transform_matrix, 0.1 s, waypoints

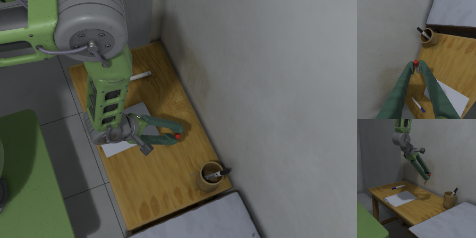R 673 -91 703, 67 2 -74, -66 -45 -61, 16. Camera 386 -502 1796, 26 37 -89, 91 -40 10
matrix: 0.347 -0.656 0.670 0.673 -0.892 -0.451 0.022 -0.091 0.288 -0.606 -0.742 0.703; gripper: 0.016

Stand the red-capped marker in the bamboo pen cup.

matrix: 0.461 -0.593 0.660 0.685 -0.802 -0.597 0.023 -0.116 0.381 -0.540 -0.751 0.712; gripper: 0.000
